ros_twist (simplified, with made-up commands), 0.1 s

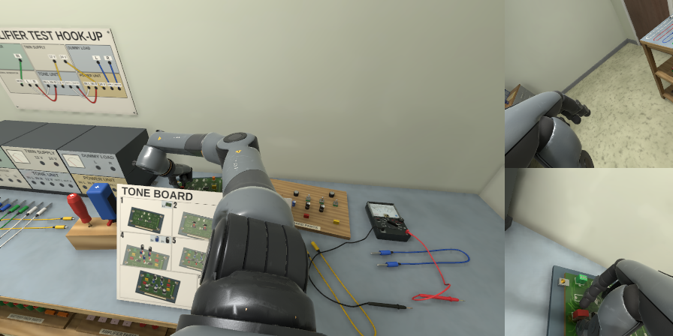R 420 -726 35, -2 -1 -100, -34 -94 2, 7, tips 16 30 123, 25 61 125, 6 45 63, -14 43 56. L 556 242 384, 0 0 -100, -100 0 0, 96, tips 17 13 122, 29 -106 123, 6 -107 125, -18 -107 121. Base. Head -83 35. Camera 61 -87 608, 10 -81 -58, -99 -12 0

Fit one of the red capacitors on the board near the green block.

right_twist: {linear: {x: 0.001, y: 0.001, z: 0.070}, angular: {x: 0.00, y: 0.00, z: 0.00}}
right_gripper: {position: 0.006}
right_thumb: {thumb_x: 0.010, thumb_y: 0.021, thumb_z: -0.001}
right_index: {index_x: 0.000, index_y: 0.000, index_z: 0.000}
right_middle: {middle_x: 0.000, middle_y: -0.010, middle_z: 0.046}
right_ring: {ring_x: -0.002, ring_y: -0.006, ring_z: 0.041}
left_twist: {linear: {x: 0.000, y: 0.000, z: 0.000}, angular: {x: 0.00, y: 0.00, z: 0.00}}
left_gripper: {position: 0.096}
left_thumb: {thumb_x: 0.000, thumb_y: 0.000, thumb_z: 0.000}
left_index: {index_x: 0.000, index_y: 0.000, index_z: 0.000}
left_middle: {middle_x: 0.000, middle_y: 0.000, middle_z: 0.000}
left_ring: {ring_x: 0.000, ring_y: 0.000, ring_z: 0.000}
cmd_vel: {linear: {x: 0.000, y: 0.000}, angular: {z: 0.00}}
head: {pan: 0.00, tilt: 0.00}
